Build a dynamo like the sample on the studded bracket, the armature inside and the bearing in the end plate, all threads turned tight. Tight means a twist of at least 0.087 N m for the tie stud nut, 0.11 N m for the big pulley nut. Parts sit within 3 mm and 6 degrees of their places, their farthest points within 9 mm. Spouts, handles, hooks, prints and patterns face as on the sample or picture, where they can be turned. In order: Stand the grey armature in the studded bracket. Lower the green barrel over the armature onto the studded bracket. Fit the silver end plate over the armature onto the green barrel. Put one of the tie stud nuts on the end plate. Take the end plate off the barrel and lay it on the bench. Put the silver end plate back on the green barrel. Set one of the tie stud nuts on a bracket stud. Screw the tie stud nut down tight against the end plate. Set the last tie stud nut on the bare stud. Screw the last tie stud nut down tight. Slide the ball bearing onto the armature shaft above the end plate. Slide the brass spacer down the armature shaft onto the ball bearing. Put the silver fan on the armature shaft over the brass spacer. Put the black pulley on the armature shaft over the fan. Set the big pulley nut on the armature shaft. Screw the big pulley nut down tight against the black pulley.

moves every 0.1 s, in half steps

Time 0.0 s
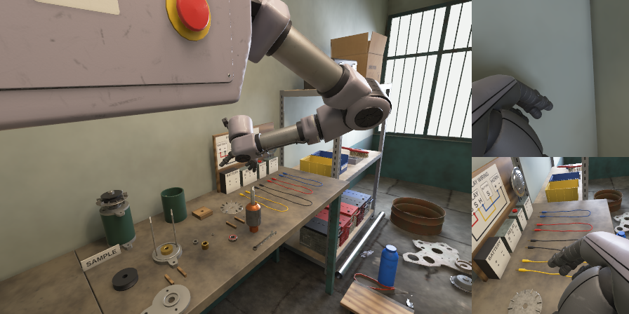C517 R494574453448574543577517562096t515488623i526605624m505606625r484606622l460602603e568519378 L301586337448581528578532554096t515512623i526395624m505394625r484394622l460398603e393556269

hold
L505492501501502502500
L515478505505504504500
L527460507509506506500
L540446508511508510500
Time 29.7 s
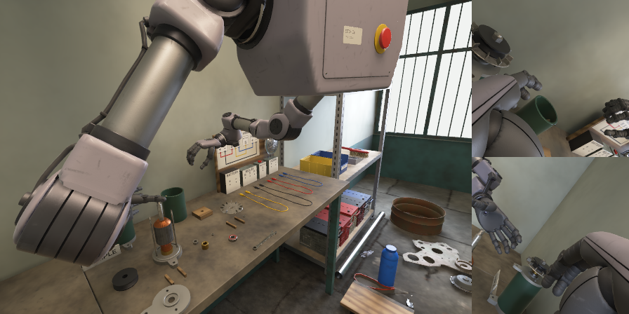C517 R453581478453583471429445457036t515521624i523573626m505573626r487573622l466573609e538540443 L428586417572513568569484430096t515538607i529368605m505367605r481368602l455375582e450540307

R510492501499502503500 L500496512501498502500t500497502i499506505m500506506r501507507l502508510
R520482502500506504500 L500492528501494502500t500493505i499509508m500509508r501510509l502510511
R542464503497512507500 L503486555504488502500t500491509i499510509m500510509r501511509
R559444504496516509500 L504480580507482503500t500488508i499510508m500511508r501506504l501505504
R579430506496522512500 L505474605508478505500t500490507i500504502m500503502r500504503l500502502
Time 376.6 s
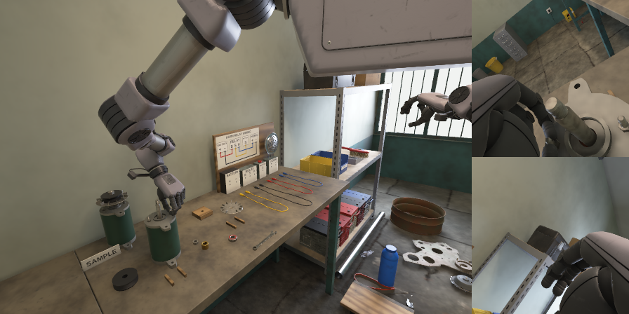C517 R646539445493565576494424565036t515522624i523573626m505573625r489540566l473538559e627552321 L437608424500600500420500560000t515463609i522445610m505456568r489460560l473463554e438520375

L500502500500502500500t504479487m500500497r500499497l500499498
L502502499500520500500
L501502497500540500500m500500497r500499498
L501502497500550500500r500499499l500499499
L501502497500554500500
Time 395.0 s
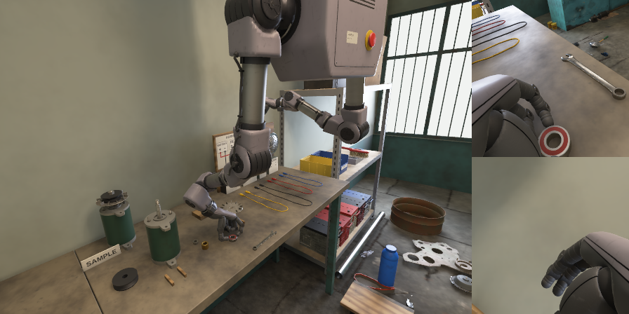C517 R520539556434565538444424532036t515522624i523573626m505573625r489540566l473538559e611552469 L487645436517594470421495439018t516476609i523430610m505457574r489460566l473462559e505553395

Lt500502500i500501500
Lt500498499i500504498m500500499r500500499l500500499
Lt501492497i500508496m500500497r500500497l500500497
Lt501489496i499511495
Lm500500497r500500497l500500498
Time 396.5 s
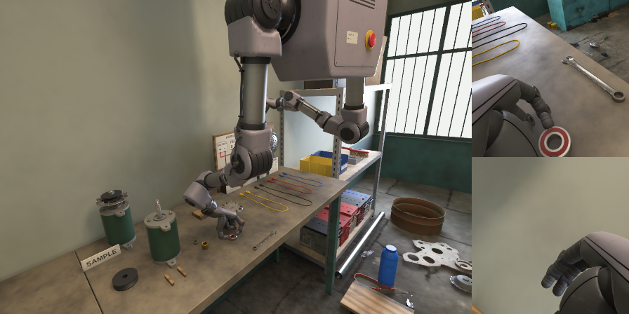C517 R520539556434565538444424532036t515522624i523573626m505573625r489540566l473538559e611552469 L487643436517594470421495439017t515476608i523433610m505456563r488458556l472460551e506553394

L489442497500496500500
L478420495500492500500t501493498i499507498
L469402491500488500500t501492498i499508497
L458392488499484498500t501491497i499510496
L455386487499482498500t502489496i499511495
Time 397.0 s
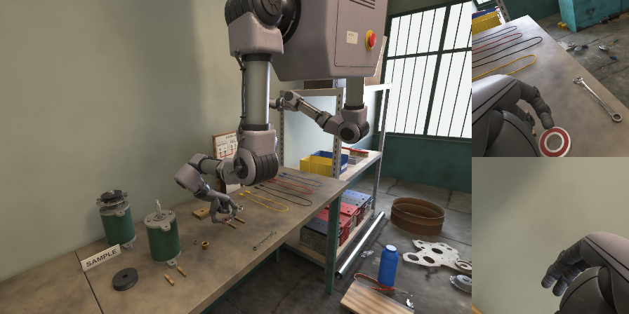C517 R520539556434565538444424532036t515522624i523573626m505573625r489540566l473538559e611552469 L481622435519594472426494432017t515476609i523433610m505455563r488457556l472460551e507553381

L453382488499482498500t502488496i499512495
L453384488499482498500t503487495
L450384486501482497500
L445388486501482497500i499512494
L439404483499482498500
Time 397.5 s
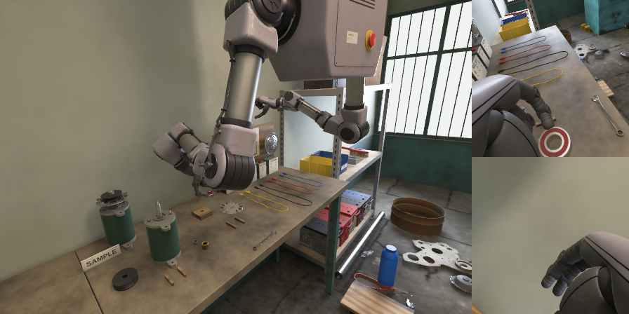C517 R520539556434565538444424532036t515522624i523573626m505573625r489540566l473538559e611552469 L469593431523594475438495422017t515476608i523433610m505455563r488457556l472460551e489547363

L425426480499482498500
L406452475499482498500
L390478473502482499500
L386500473502482499500
L379514470500480500500
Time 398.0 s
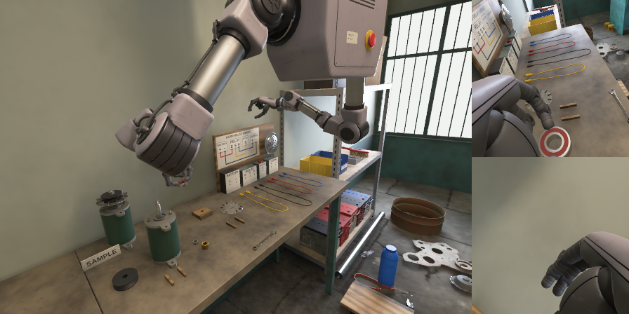C517 R520539556434565538444424532036t515522624i523573626m505573625r489540566l473538559e611552469 L445582425527594479451495413017t515476608i523433610m505455563r488457556l472460551e464529351

L385522472500482500500t502491497i499509496
L403524475500486500500t503490497i499510496
L429520482501490502500t503488496i499511495
L450514486499492503500t503487495i499512494
L474508492
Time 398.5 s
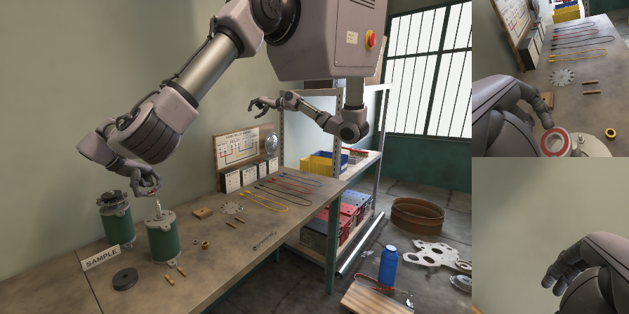C517 R520539556434565538444424532036t515522624i523573626m505573625r489540566l473538559e611552469 L422587420530594483462495408017t515476609i523433610m505455563r488457556l472460551e456526356

hold
L498502501t502491497i499509497
Lt502494498i500505498
hold
L504500500
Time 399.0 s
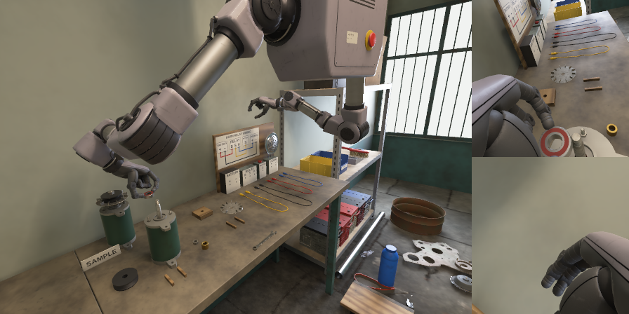C517 R520539556434565538444424532036t515522624i523573626m505573625r489540566l473538559e611552469 L421587420529594482462495408017t516476609i523433610m505455563r488457556l472460551e456526357

L511502498
L520506498
L528508497501500497500
L528512497
L519516496
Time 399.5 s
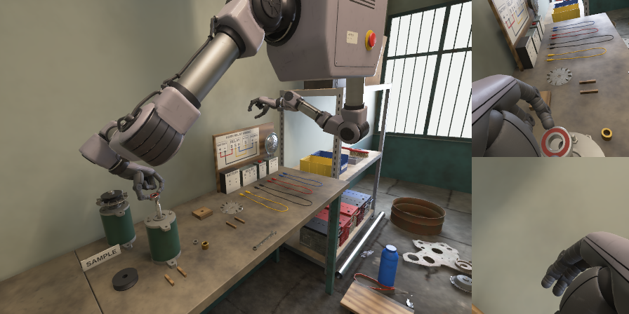C517 R520539556434565538444424532036t515522624i523573626m505573625r489540566l473538559e611552469 L426589419530594483462495408017t516476609i523433610m505455563r488457556l472460551e458526353

L511520498
L504522500
L502520499
L500516500
L500516500
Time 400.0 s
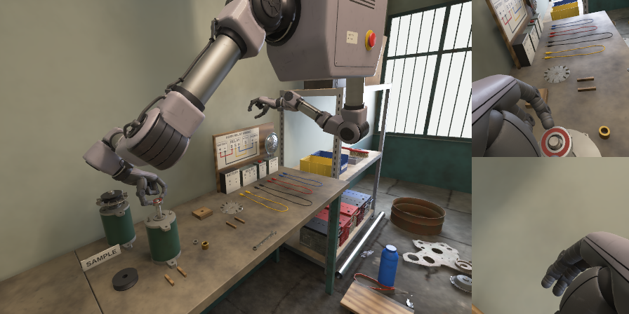C517 R520539556434565538444424532036t515522624i523573626m505573625r489540566l473538559e611552469 L427594419530594483462495408017t516476609i523433610m505455563r488457556l472460551e460529355

L500520500
L502524499t500494498i499506498
L503528501
L500532500
L502534499t501492498i499508497
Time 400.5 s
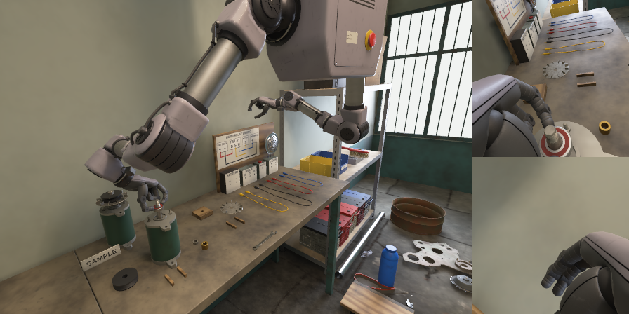C517 R520539556434565538444424532036t515522624i523573626m505573625r489540566l473538559e611552469 L427600419530594483462495408017t515476608i523433610m505455563r488457556l472460551e462532359

L502530499t501491497i499509496
L503522501t501490497i499510496
L501514502t502489496i499511495
Lt502487496i499512495
L502508499t502488496
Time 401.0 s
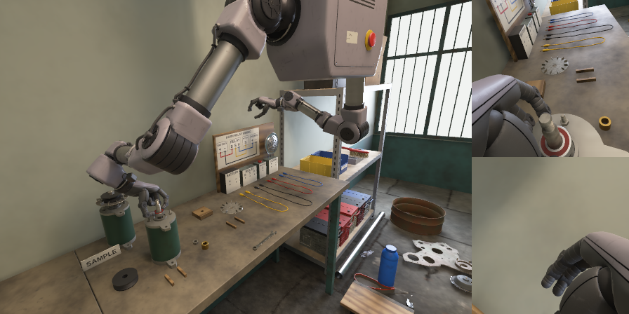C517 R520539556434565538444424532036t515522624i523573626m505573625r489540566l473538559e611552469 L427604419530594483462495408017t516476608i523433610m505455563r488457556l472460551e463534362

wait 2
Lt501494499i500507498
Lt499500500i500501500
Lt500501500i500499500
hold
Lt500502500i500499500
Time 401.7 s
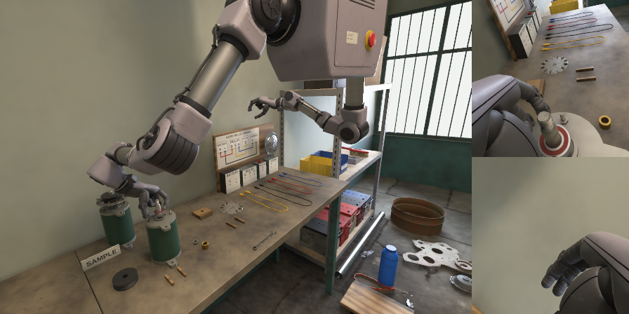C517 R520539556434565538444424532036t515522624i523573626m505573625r489540566l473538559e611552469 L427605419530594483462495408020t515478608i523431610m505455563r488457556l472460551e463534362

Li500499500
Lt500505501i500496500
Lt500504500i500496500
Lt500502500m500501502r500501502l500501502
Lt500499500m500501506r500502506l500501504
Lm500502507r500503506l501502505
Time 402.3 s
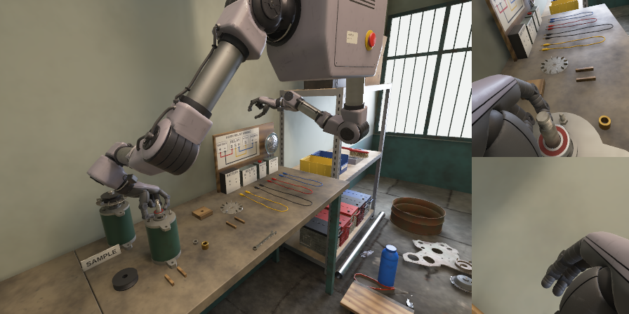C517 R520539556434565538444424532036t515522624i523573626m505573625r489540566l473538559e611552469 L428605419530594483462495408024t515481608i523427610m505457567r488459559l473461554e463534362

L500498500m500501507r500502506l500501505
L500496500m500500505r500501505l500501504
Lm500499504
L500494500l500500502
L500486500r500500501l500500501
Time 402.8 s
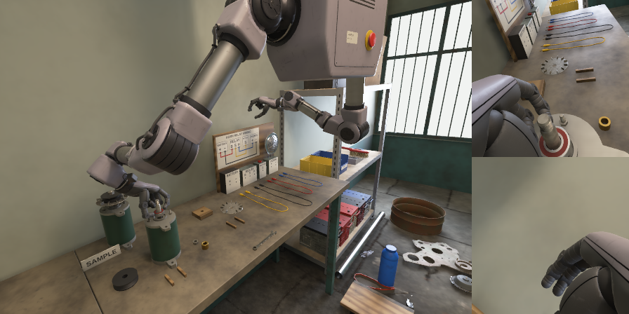C517 R520539556434565538444424532036t515522624i523573626m505573625r489540566l473538559e611552469 L428604419530594483462495408023t515480608i523427610m505457574r489460565l473462559e463534361

L500468500
L500444500
L499428498498496501500t500498500i500501500
L498422497496488500500t501496499i500504499m500500499r500500499
L501434495491478501500t500499500i500501500m500500501r500500501
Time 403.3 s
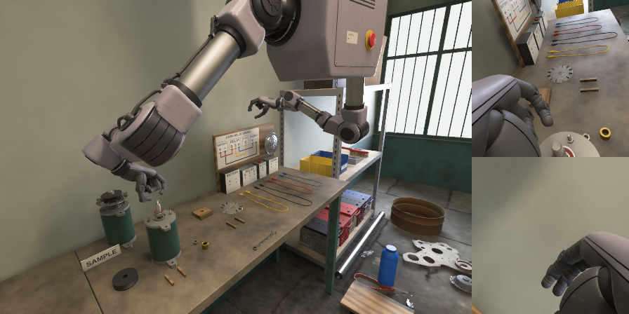C517 R520539556434565538444424532036t515522624i523573626m505573625r489540566l473538559e611552469 L427588418530594482467493406020t516478608i523429609m505457574r489460566l473462559e459525351

L503456493488468503500t500498500i500502500m500500501r500499500
L505478492483458503500t500494499i499506498m500500498r500500498l500500498
L506492491481452504500t499500500i500501500m500500499r500500499l500501500
L505500490480450505500t500501500r500500501l500500501
L504502488480450505500m500500501l500500501
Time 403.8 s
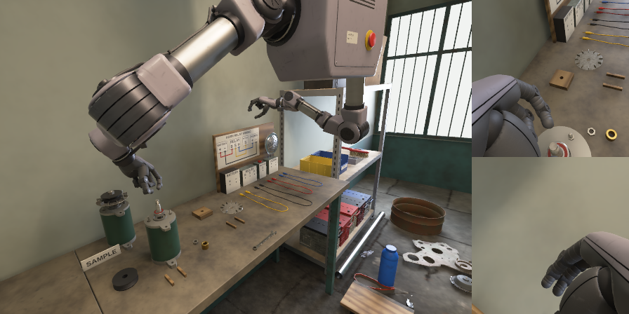C517 R520539556434565538444424532036t515522624i523573626m505573625r489540566l473538559e611552469 L429584416534592479505476403018t515477608i523431609m505457573r489460566l473463559e457513339

L503500489480450505500m500500501r500500501
L503500489481448507500
L505502490481448507500
L508502490484450508500
L514500492486450508500
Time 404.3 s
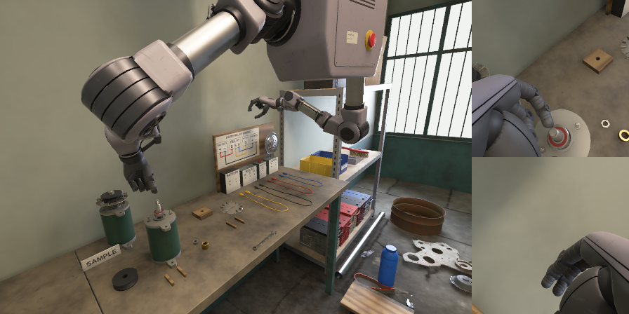C517 R520539556434565538444424532036t515522624i523573626m505573625r489540566l473538559e611552469 L430584413538591481548463420019t516477608i523430609m505457574r489460566l473462559e459509333

L518500491493448511500
L522500494497446514500
L525500494498446515500
L528500497499446514500
L528500497499448514500
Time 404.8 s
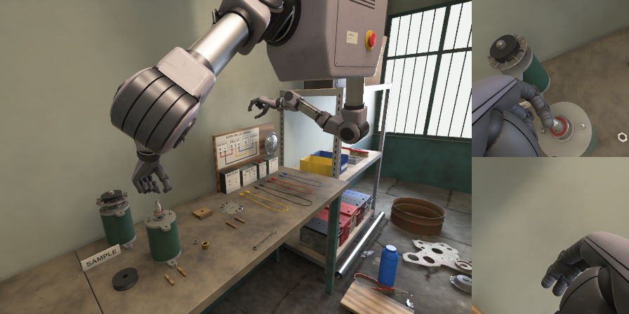C517 R520539556434565538444424532036t515522624i523573626m505573625r489540566l473538559e611552469 L436584412532595495583469453019t516477608i523430609m505457574r489460566l473462559e470513328

L535500500500452516500
L547500512502456515500
L567502525506462513500
L580504540508470509500
L587514543510474508500
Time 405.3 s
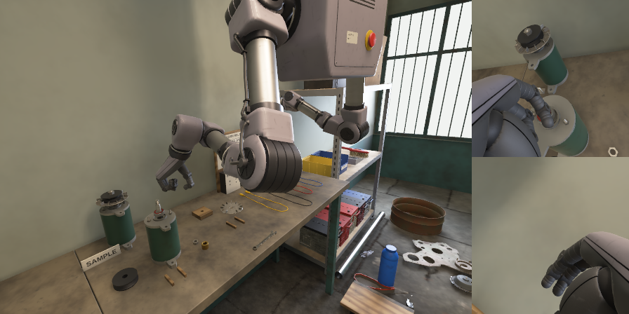C517 R520539556434565538444424532036t515522624i523573626m505573625r489540566l473538559e611552469 L451584418521597509597481483019t516477608i523430609m505457574r489460566l473462559e511540342

L579532541512478509500
L564560532514478508500
L537592519514478508500
L519614507515478510500
L509628499515480510500
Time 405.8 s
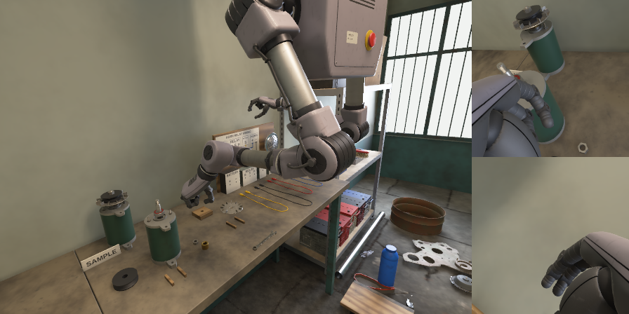C517 R520539556434565538444424532036t515522624i523573626m505573625r489540566l473538559e611552469 L462605425510596524599489501019t516477608i523430610m505457574r489460566l473462559e543542361

L505628497515480510500
L502616499512482509500
L502594499511484507500
L501566497508490505500
L498538497507494503500
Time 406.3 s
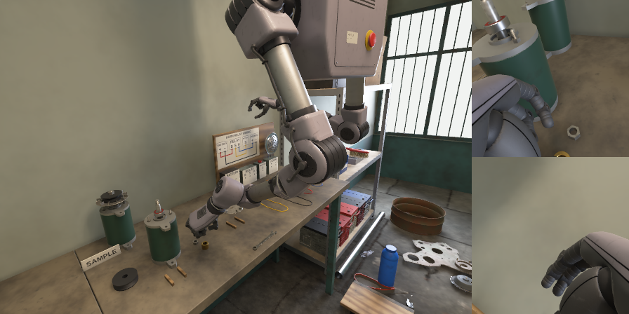C517 R520539556434565538444424532036t515522624i523573626m505573625r489540566l473538559e611552469 L463629425501594534599494512019t516477608i523430610m505457574r489460566l473462559e539544362

hold
L499504498
hold
hold
L500510500
L499524498
